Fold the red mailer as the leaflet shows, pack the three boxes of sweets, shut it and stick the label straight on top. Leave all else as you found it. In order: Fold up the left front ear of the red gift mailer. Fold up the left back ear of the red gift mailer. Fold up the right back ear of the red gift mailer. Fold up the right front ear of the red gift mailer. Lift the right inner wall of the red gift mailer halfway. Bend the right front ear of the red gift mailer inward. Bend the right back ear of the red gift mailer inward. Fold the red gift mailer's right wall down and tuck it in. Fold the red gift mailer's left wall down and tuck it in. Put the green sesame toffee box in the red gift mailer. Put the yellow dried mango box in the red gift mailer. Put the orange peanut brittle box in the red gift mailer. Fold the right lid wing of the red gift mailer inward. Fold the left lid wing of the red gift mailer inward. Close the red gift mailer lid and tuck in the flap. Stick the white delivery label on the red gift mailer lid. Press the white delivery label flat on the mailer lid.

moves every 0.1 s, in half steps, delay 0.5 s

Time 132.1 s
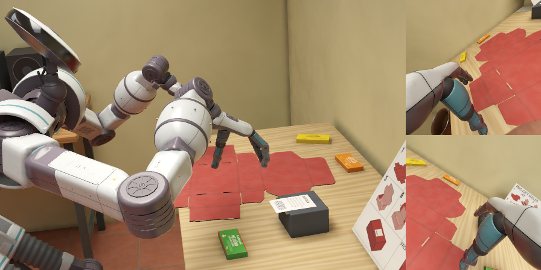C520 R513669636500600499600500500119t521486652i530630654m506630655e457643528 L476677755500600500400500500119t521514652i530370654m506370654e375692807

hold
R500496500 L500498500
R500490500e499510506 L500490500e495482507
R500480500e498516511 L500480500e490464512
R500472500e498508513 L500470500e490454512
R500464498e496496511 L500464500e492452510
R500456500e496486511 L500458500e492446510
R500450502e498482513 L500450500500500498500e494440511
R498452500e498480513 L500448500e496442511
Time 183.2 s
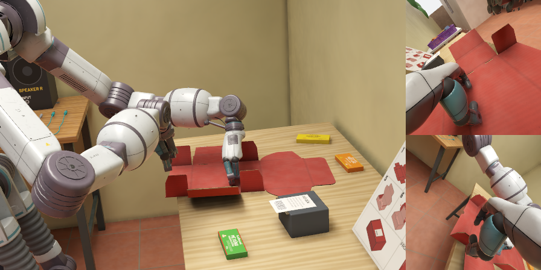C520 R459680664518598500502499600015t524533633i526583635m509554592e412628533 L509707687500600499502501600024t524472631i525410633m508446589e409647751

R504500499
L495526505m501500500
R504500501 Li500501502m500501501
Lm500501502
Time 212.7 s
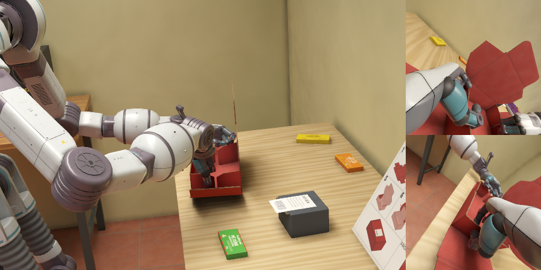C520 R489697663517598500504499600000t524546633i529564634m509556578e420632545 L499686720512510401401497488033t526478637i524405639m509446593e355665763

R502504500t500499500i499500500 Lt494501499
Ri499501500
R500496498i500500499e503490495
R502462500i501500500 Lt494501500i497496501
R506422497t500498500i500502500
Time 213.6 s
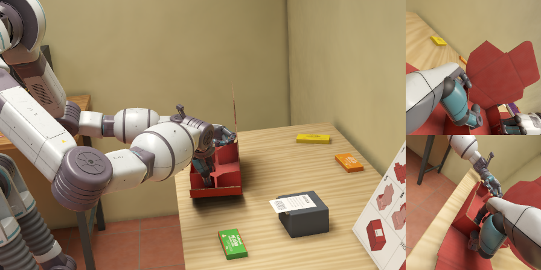C520 R488696663517598500504499600000t524544633i529565634m509556578e420631544 L499686720512511401401496488033t524479636i524405638m509446593e355665763

R520474403517498517500t500496500m499500507
R521482401519498517500t500500499i499503500m499499506
R521494399519498515500t500502499e461490450
R520508401517498513500m500500502e462494458 Lt493499499
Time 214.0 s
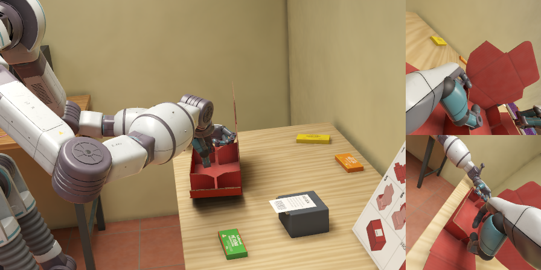C520 R489677659517599502503497600008t524537633i528575635m509555583e422624539 L499686720512511401401496488033t524479637i524405638m509446593e355664763

R512532407512500510500e462504466
R507552413509500505500e459512475
R504566420506500501500e460516480
R504564430504500501500e467516485
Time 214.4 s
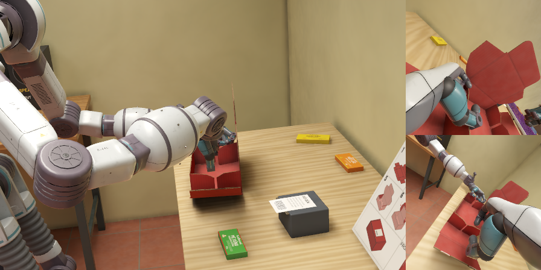C520 R492670638506599515502484599017t524532633i526583635m508555591e415620527 L499686720512511401401495488033t524479637i524405638m509446593e355664763

R501544459502500502500e481510493 Li497498501
R502516487
hold
Lt494499500
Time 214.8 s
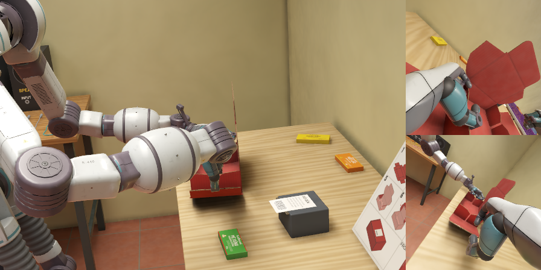C520 R493678619501597525503475597016t524533633i525584635m508555592e406620519 L499686720512511401401495488033t524478636i524405638m509446593e354664764

hold
hold
hold
hold
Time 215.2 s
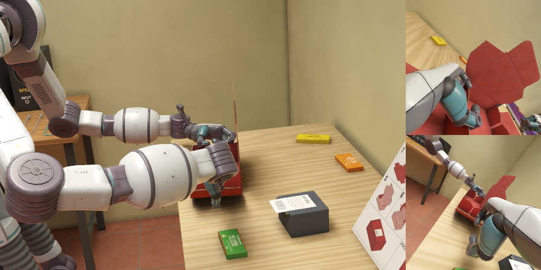C520 R494684612501596527503473596016t524533633i525584635m508555592e402622518 L499686720512511401401495488033t523479636i524405639m509446593e355664764

R502532502 Li498498500
R503562504
R501576506 Li498498499
R504564511
R503532538504500499500
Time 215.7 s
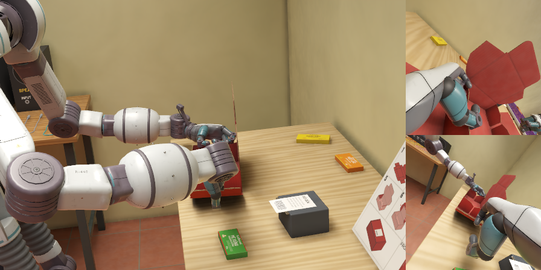C520 R493684612501596526503474596016t524533633i525584635m508555592e402622518 L499686720512511401401495488033t524478637i524405639m509446593e355664764

R503494566508500499500e514512520
R504472581510502500500 Lt494499499
R502468583512502500500 Li497498501
R502466583518500499500
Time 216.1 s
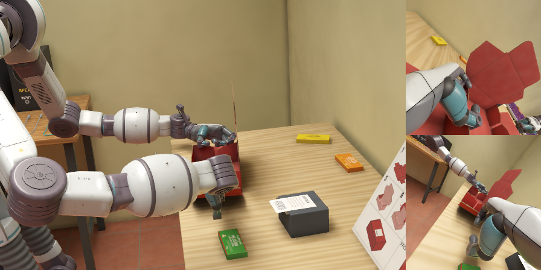C520 R493694612501596527503473596016t524533633i525584635m508555592e401627521 L499686720512511401401495488033t524478637i524405638m509446593e355664764

R502468585522500500500
R504472583524500500500e507530539
R504474581524500500500
R505482574522500500500
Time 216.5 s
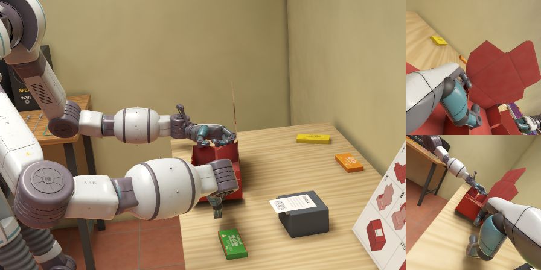C520 R494695624501595532503468595016t524533633i525584635m508555592e403631526 L499686720512511401401495488032t524478637i524405637m509446593e355664764

R502492571518500501500
R501504567516500499500 Lt494501500i497497501
R502514560514502500500e500530545
R503526550512502500500e497528543
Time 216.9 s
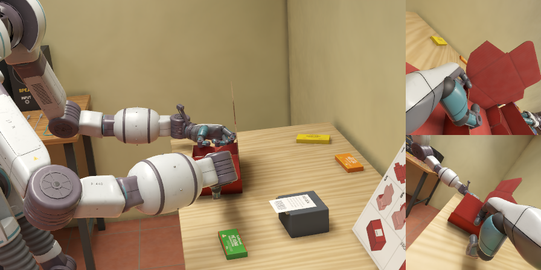C520 R494688642501589546502454589016t524533633i526583635m508555592e405637534 L499686720512511401401495488031t524477636i524406638m509446593e355664764

R502534536510500500500e497526539 Lt495501500
R500534514i499504503
R501528494498500500500i499504503
R502516489486502498500 Lt495502500
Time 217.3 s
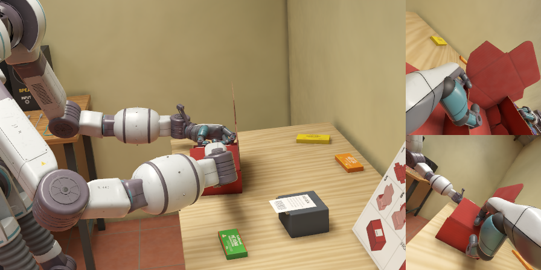C520 R495685658501581559502441581016t524533633i526583635m508555592e406644544 L499686720512511401401495488031t523477636i524406638m509446593e355664764

R504510499474502500500
R503506508468500501500i500498501
R504506510468498501500i500497500
R501506508467500500500
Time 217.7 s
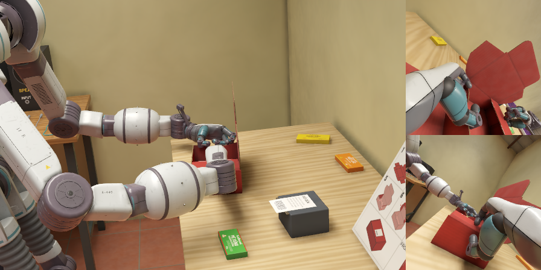C520 R495689665501576565502435576016t524533633i526584634m508555592e405649551 L499686720512511401401496488032t523478636i524406639m509446593e355664763

R501504508467500500500i500496500
R501502506468500501500e546450496 Lt494500500i498498500
R503500506468500501500i500497500m500500501
R503500506468500501500 Li498498499
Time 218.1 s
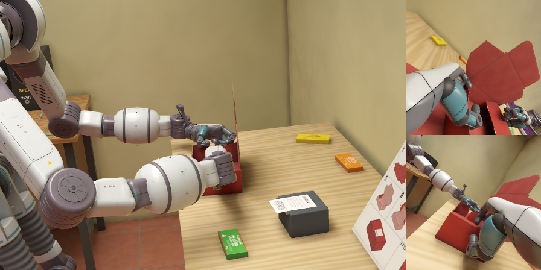C520 R495691664502585553503447585018t524533633i525587636m508555592e409644548 L499686720512511401401496488033t524479637i524405639m509446593e355664763

R503500506470500501500i500498499 Lt494500499
R503500506470498501500
R503500504468498501500
R503504504467500498500
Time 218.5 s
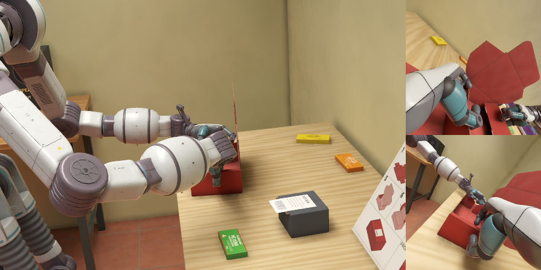C520 R494692665501595532503468595017t524533633i525585636m508555592e418634546 L499686720512511401401496488033t524479637i524405639m509446593e355664763

R501508504468500493500i500499500 Lt493500500i497498501
R499510504468498491500e535468526
R500510502468498493500
R502510502468498493500i500500501
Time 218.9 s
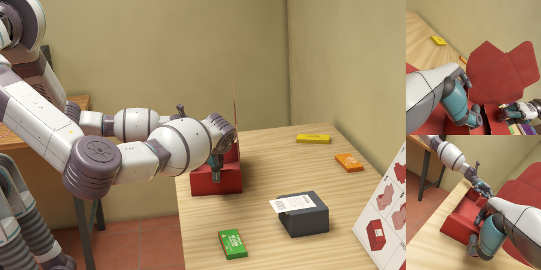C520 R495692665501600509503491600016t524533633i526583635m508555593e427625548 L499686720512511401401496488033t524478636i524405637m509446593e355664763

R502512502468498491500t500501500i500499501
R502512502468496491500t500504499i500497500m500500498
R502508500468496493500m500500496 Li497498501
R502508500468496493500
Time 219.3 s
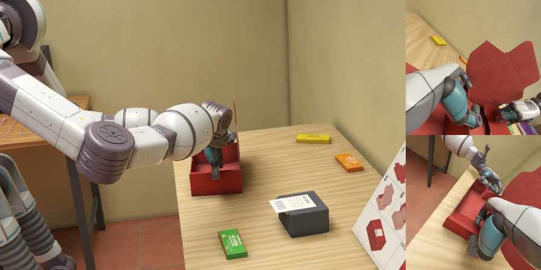C520 R495692664504599485503514599016t524533633i526582635m508555593e435619554 L499686720512511401401495488032t523478637i524405638m509446593e355664764

R502508500468496493500t500502500i500499500 Lt494501499
R500510502468494493500t501500500i500501500m500500501
R500510502466494494500t500499500m500500503
R500512500466494494500t500499500i500502501
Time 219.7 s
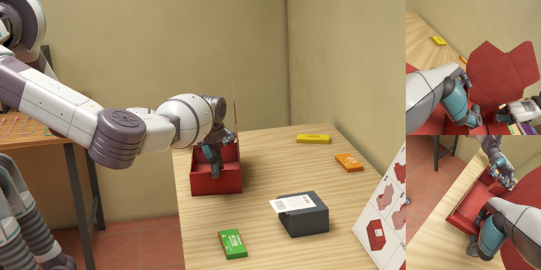C520 R495693663510592463503537593015t524533633i526582635m508555593e441614562 L499686720512511401401495488032t523478637i524405638m509446593e355664764

R500510500466494494500i500500501m500500501
R502506500469494495500e516484558
R501506496471496497500
R501506494473496497500t500503498
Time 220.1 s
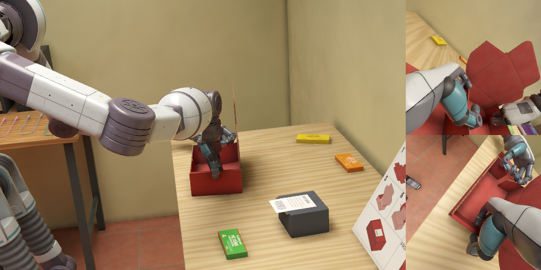C520 R495694662516581444502557582013t524534633i526580634m508555589e446610572 L499686720512511401401496488032t523478636i524406639m509446593e355664764

R501504496477494496500i500499502
R502502498486496498500t500503498
Rt499504497 Lt494501500
R503504495496500501500
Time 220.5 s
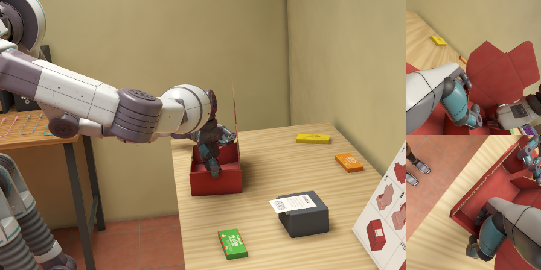C520 R495694661522565427502574567017t524531635i526582633m508555592e450608584 L499686720512511401401496488032t523478636i524406639m509446593e355664764

Rt499505496
Ri500498503 Lt494502500i497497500
Lt494502499
Rt499506495
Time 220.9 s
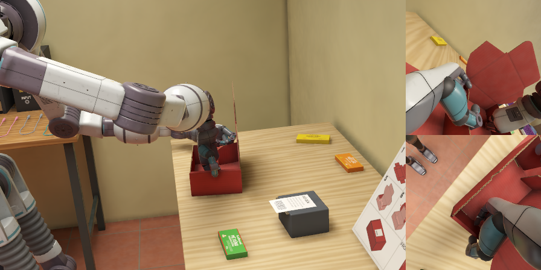C520 R495694661526553419502583555017t524531635i526582633m508555591e451606591 L499686721512511401401496488032t523479636i524406639m509446593e355664764

hold
R501504494t498504495i499500503
R501500492498500500500t498500496i499504503 Li498496500
R503496491500500500500t498502496i499501504 Lt494502500
R503496495488498500500t499499496i499506504
R502498500475494498500t500496498i499506502m500500501
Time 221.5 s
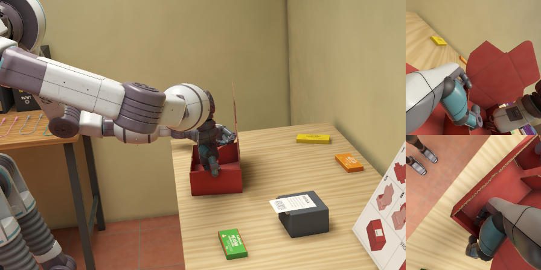C520 R496693661525553419502583555017t524531635i526582634m508555591e451606591 L499686720512511401401496488033t524480636i524406638m509446593e355664763

R501500506471492497500t500495499i499506500 Lt494502499
R501500506469494497500t501498501i500502500 Lt494503499
R501502506467496500500t501501502i500499500
R501504508467496500500i500497499 Lt493503500i497496501
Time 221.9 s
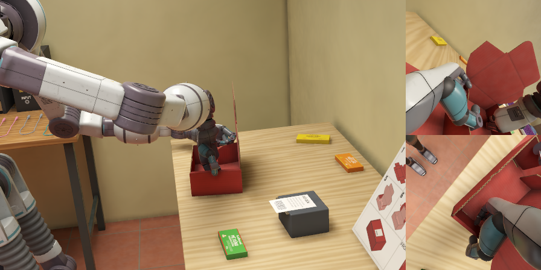C520 R495693660525554420502582557019t523531632i525586636m508555591e451606590 L499686720511511401401495488034t524480636i524406638m509446593e355664764

R501504508465496500500t501501502i501496499
R501504508467496500500t500500502i500500499e481528564
R500510502480498499500t500503501i500497499e480534536 Lt493502500
R499518496i501495499e485530509 Lt493502500
